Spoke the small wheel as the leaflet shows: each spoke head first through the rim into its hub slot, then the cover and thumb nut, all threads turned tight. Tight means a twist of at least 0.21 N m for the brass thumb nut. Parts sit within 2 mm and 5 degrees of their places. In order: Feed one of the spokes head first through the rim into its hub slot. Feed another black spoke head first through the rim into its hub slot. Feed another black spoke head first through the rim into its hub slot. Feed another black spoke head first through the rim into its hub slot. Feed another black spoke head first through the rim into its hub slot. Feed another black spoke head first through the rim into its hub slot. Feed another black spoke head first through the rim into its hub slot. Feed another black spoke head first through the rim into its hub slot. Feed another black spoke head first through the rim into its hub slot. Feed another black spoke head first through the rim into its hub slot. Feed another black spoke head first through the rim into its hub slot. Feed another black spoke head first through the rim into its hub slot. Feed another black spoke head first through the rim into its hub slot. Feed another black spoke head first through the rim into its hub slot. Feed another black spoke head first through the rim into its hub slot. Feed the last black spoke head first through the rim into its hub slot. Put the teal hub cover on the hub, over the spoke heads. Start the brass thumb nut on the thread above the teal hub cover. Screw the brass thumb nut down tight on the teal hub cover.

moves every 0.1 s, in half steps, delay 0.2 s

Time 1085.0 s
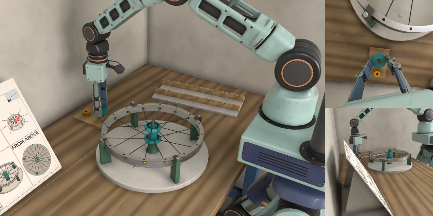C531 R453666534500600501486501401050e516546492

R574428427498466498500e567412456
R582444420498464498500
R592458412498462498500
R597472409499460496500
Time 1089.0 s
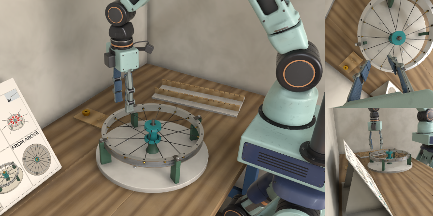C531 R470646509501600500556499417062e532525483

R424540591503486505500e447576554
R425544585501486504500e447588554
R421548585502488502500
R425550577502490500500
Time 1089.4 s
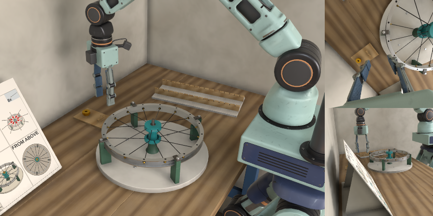C531 R453654528500600501565501424062e519543495

R432552564500492500500
R451550542500494500500
R474542525
R488528509
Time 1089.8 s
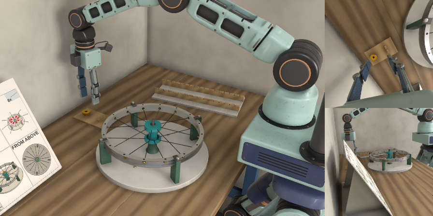C531 R439663542501600500569499428062e511565503

hold
R498502500
hold
hold
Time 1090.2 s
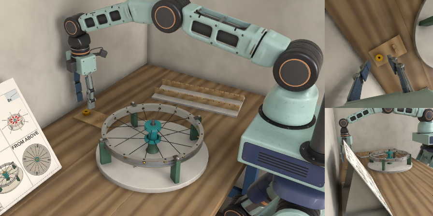C531 R435670545501600501570499429062e509576505

R500520498500500500484
R502538498
R502546498
R500540500
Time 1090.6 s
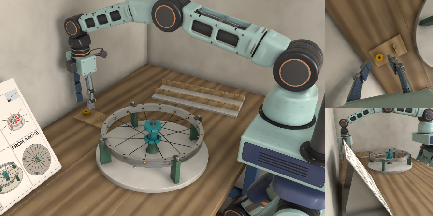C531 R436672545501600501570500429059e509577505

R500522500
R500508500
hold
hold
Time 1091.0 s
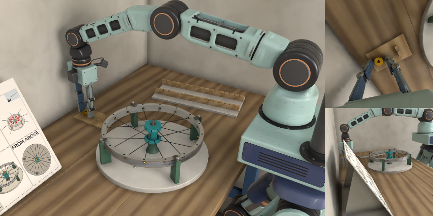C531 R436679545501600501571500429046e508580505

R500500500500500500460
R500500500500500500460
R500500500500500500460
R500500500500500500462
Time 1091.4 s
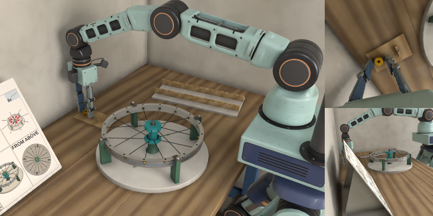C531 R436679545501600501571500429038e508580505

hold
hold
hold
hold
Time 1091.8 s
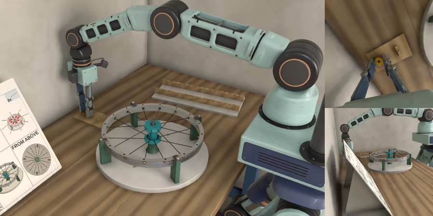C531 R436679545501600501571500429028e508580505

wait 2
R500490500
R502480498500498500500
R508460494500494500500
R518446486500488500500
R538438468502476502500
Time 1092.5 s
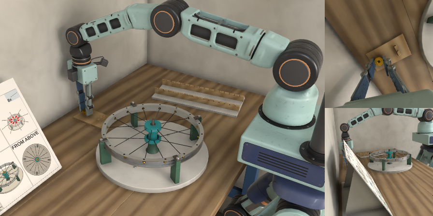C531 R436677545501600501571500430028e508578505

R560438452502462502500
R575436441502450500500
R583436433500438498500
R587442425499430496500
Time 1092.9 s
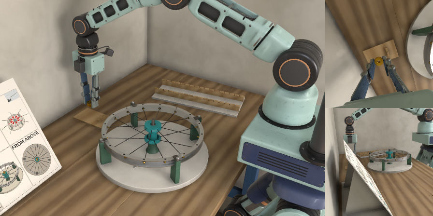C531 R446663537498600502585503448027e519548500

R590446422499428494500
R590454420499426494500
R592462420499426494500
R594470419497428493500
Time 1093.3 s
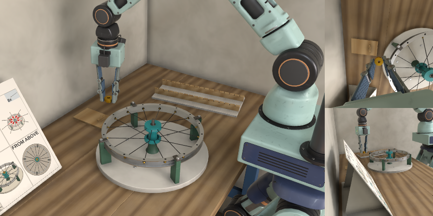C531 R463651523498600502600502491027e531531495

R597474415497428495500e572446463
R593482417497428495500
R588490422499432496500
R566506443499450496500
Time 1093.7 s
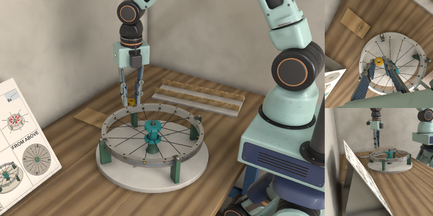C531 R486644502499600501586500551027e552514486

R538522468497472497500
R513522487497488497500
R503512497
R500502498
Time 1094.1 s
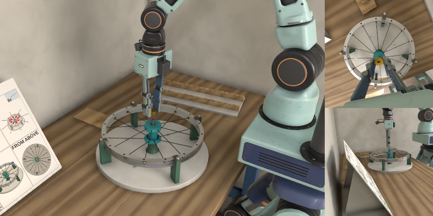C531 R498646492501600501565499576027e556512483

hold
hold
R500502500
R500506500
R500510500
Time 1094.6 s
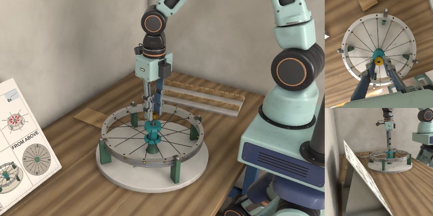C531 R498647492501600500565499576027e556512484

R500510500
R500508500
R502510500
R502514500
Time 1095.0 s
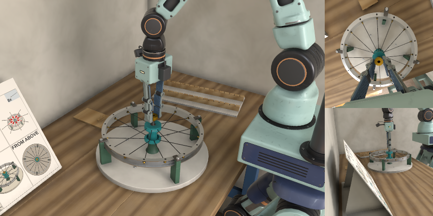C531 R498649492501600500565499576027e555512484

R500516500
R500512500
hold
hold
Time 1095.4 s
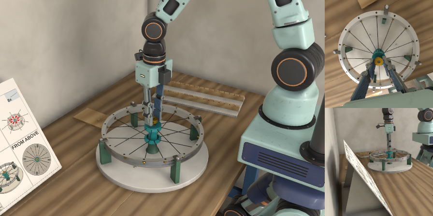C531 R498652492501600500565499576027e552514486

hold
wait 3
R502500500500530500500
R502500500500564500500
R502500500502588500500
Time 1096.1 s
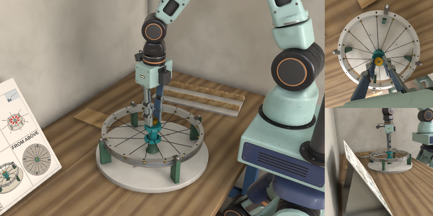C531 R498652492501600500571499570027e552514485

R502500500502600500500
R502500500500608498500
R502500500500610498500
R502500500500608500500
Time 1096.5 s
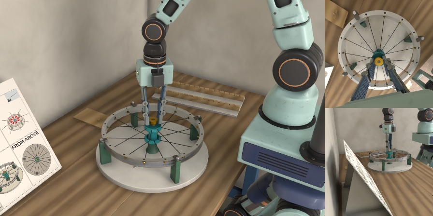C531 R498652491500600500599500515027e552513482

R502500500500608500500
R502500500500610498500
R502500500500608498500
R504500501500610500500
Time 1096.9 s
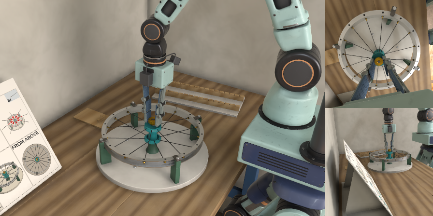C531 R498652491500600500578500438027e550513477

R504500501500608500500
R504500501500608498500
R504498499500608498500e491502469
R504498499500606500500
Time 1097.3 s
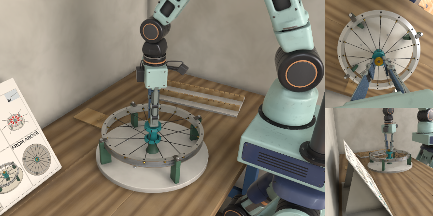C531 R498652491500600500506500400027e549513473

R504498499500606500500
R502498498500608498500
R502498498500606498500
R502498498500608500500
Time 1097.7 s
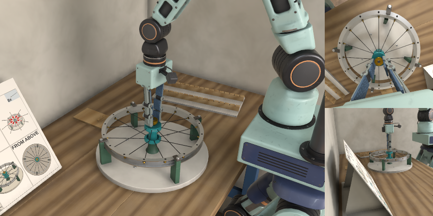C531 R498652491500600500431500427027e547514467

R502498498502606500500
R502498498502608500500
R502498498500608500500
R502498498500608500500e488510462
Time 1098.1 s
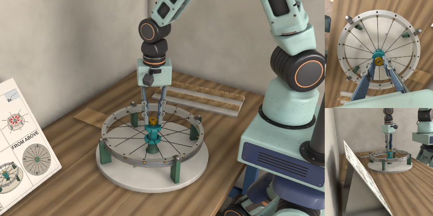C531 R498652491501600501400501501027e545515461

R502498498502608500500
R502498498502606500500
R502498498502604500500
R502498498502592500500
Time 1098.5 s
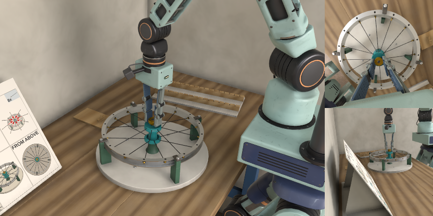C531 R498652491501600500441501581027e542517452

R502498498502574500500
R502498500502544500500
hold
hold
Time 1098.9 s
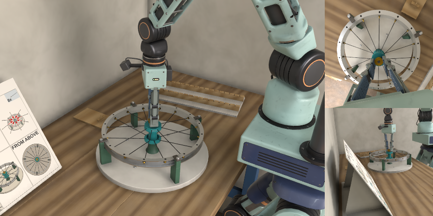C531 R498652491501600500492500600027e540520447

R502498498502500500515
hold
R502498500502498500500
hold
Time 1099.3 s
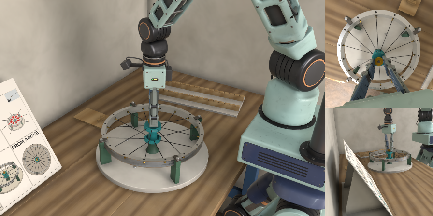C531 R499652491501600500493500600032e540520446

R498500500500494500500
R498500500500468500500
R500500500500440500500
R502500500500416500500
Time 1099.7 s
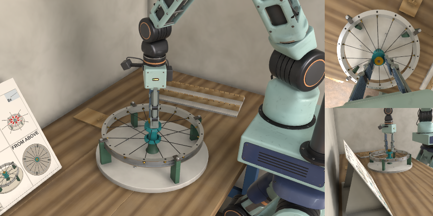C531 R498652491501600501482500598042e541519447

R500500500500400498500
R500500500498394498500
R498500500498392500500
R500500500498392500500
